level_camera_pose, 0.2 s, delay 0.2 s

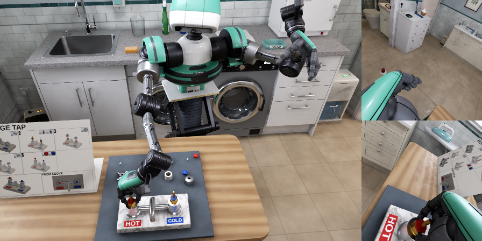R -183 818 562, -2 100 -8, -99 0 13, 11, tips 7 28 123, 18 63 126, 7 45 63, -10 42 56, -22 42 51. L 386 443 828, -50 63 -60, -84 -19 50, 96, tips 15 12 123, 21 -106 124, 4 -106 125, -13 -107 122, -28 -104 102. Base. Camera 923, -1 63 78, 100 1 0
R454704390498600492401500513011t500500500i500500500m500500500r500500500l500500500 L596611457450563440416481550096t500500500i500500500m500500500r500500500l500500500 B500500500

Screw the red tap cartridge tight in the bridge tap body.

R454700391499600492401500512018t501494500i499507500m500500502r500499502l501499501
